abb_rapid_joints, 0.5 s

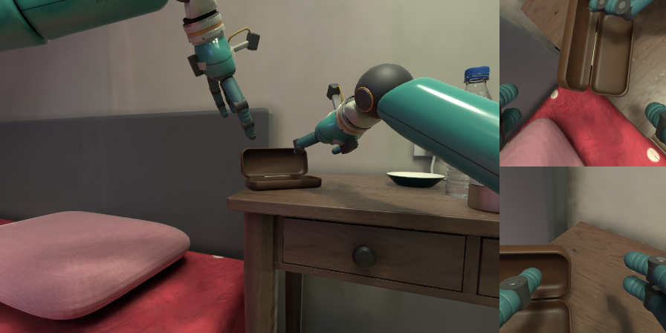R joints 91 14 -23 78 12 -54 103, 765 99 843, 82 45 -34, 52 -84 14, 69, tips 0 -44 145, 12 43 146, -12 43 146. L joints 104 78 -43 109 -108 85 -87, 633 234 900, 59 -9 -80, -66 -63 -41, 108, tips 0 63 145, 12 -62 147, -12 -62 147. Torso joints 264. Camera 170 33 853, 93 36 -9, 36 -93 0
T_ROB_R: MoveAbsJ [90.7,13.6,-23.3,77.7,12.4,-53.7,103.0], vmax, fine, tool0;
T_ROB_R: g_MoveTo 69.5;
T_ROB_R: Set_thumb [0.0,-43.8,145.1];
T_ROB_R: Set_index [11.5,42.8,146.4];
T_ROB_R: Set_middle [-11.5,42.8,146.4];
T_ROB_L: MoveAbsJ [104.1,77.9,-42.6,109.2,-107.7,84.7,-87.5], vmax, fine, tool0;
T_ROB_L: g_MoveTo 107.8;
T_ROB_L: Set_thumb [0.0,63.0,145.1];
T_ROB_L: Set_index [11.5,-62.3,146.8];
T_ROB_L: Set_middle [-11.5,-61.5,146.6];
Set_torso [264.3];

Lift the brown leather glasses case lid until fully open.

T_ROB_R: MoveAbsJ [89.6,15.0,-23.3,83.0,13.0,-58.6,103.6], vmax, fine, tool0;
T_ROB_R: g_MoveTo 69.8;
T_ROB_R: Set_thumb [0.0,-43.8,145.0];
T_ROB_R: Set_index [11.5,43.2,146.4];
T_ROB_R: Set_middle [-11.5,43.2,146.4];
T_ROB_L: MoveAbsJ [104.2,77.8,-42.6,109.0,-107.6,84.8,-87.6], vmax, fine, tool0;
T_ROB_L: g_MoveTo 108.0;
T_ROB_L: Set_thumb [0.0,62.6,145.0];
T_ROB_L: Set_index [11.5,-62.5,146.8];
T_ROB_L: Set_middle [-11.5,-62.7,146.5];
